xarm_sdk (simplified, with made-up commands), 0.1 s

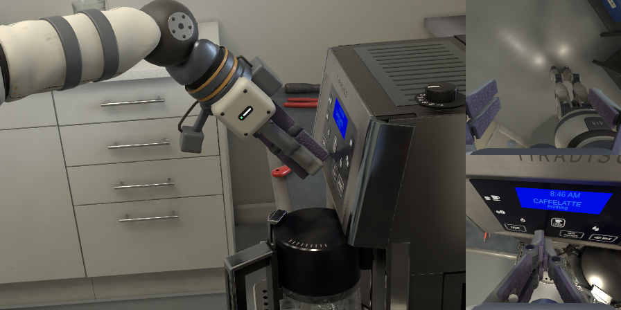R 579 -261 281, 57 -34 -75, -59 -80 -8, 0. L 327 222 284, 0 0 -100, 0 -100 0, 120. Camera 2 -724 607, 64 66 -39, 69 -72 -7
right.set_servo_cartesian([579.0, -261.3, 280.5, -173.8, -41.1, -40.3])
right.set_gripper_position(0)
left.set_servo_cartesian([326.9, 222.3, 284.0, 179.9, -0.2, 0.1])
left.set_gripper_position(850)

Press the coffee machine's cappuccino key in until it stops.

right.set_servo_cartesian([573.9, -259.6, 281.5, -173.8, -41.4, -40.5])
left.set_servo_cartesian([329.4, 220.5, 283.6, 180.0, -0.1, 0.0])
